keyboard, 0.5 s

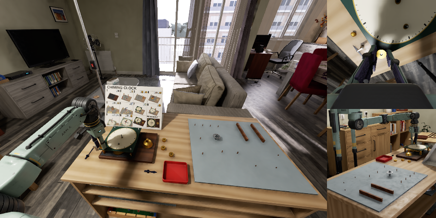R -329 517 430, 0 100 0, 82 0 -57, 24. Base. Camera 610, 0 56 83, 100 0 0

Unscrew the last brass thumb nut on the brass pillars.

> a1 q62 x9
